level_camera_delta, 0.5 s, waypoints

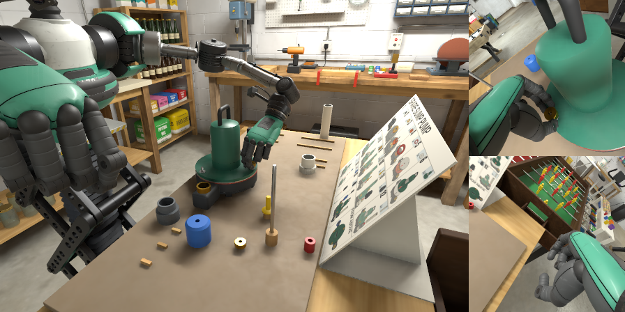R -146 130 202, 0 100 1, 94 0 -35, 14, tips 18 26 107, 17 68 108, 7 43 74, -10 41 66, -22 39 60. L 39 342 664, -17 99 2, 57 8 82, 17, tips 16 -28 124, 24 -60 126, 6 -59 125, -10 -40 66, -21 -40 59. Base. Camera 1254, -1 43 90, 100 3 0

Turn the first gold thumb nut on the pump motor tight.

R499500500500500500501t500500500i500500500m500500499r500500500l500500500 L500500500500511501510t499501501i499492500m500490501r500500501l500500500 B500500501
